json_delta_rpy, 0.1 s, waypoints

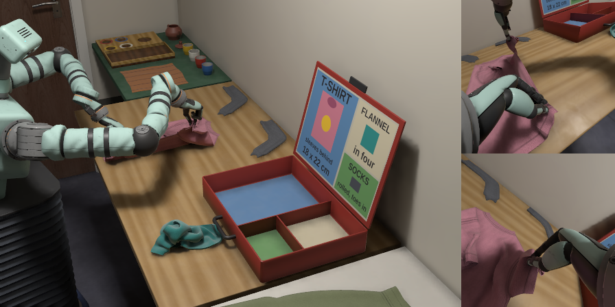R 684 -202 889, 6 11 -99, 92 -38 2, 0, tips 15 31 105, 14 42 105, 5 38 53. L 424 -114 841, -30 -41 -86, -93 33 17, 0, tips 12 -30 105, 18 -41 105, 3 -40 105. Base. Camera -330 -1801 1882, 51 69 -51, 80 -60 -2

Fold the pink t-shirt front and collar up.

{"right": {"position": {"x": 6.3, "y": 28.2, "z": 6.8}, "rotation": {"roll": -8.0, "pitch": 4.1, "yaw": 6.3}, "grip": 0.01, "thumb": {"thumb_x": 3.8, "thumb_y": 39.2, "thumb_z": -24.6}, "index": {"index_x": 9.0, "index_y": -35.7, "index_z": -27.9}, "middle": {"middle_x": 0.0, "middle_y": -1.0, "middle_z": 0.3}}, "left": {"position": {"x": 3.2, "y": 14.6, "z": 3.1}, "rotation": {"roll": -7.1, "pitch": 3.6, "yaw": -1.9}, "thumb": {"thumb_x": 6.0, "thumb_y": -40.9, "thumb_z": -25.0}, "index": {"index_x": -4.2, "index_y": 25.7, "index_z": -16.0}, "middle": {"middle_x": 1.9, "middle_y": 10.8, "middle_z": -7.2}}, "base": {"forward": -0.4, "left": -0.9, "turn_left": 0.0}}
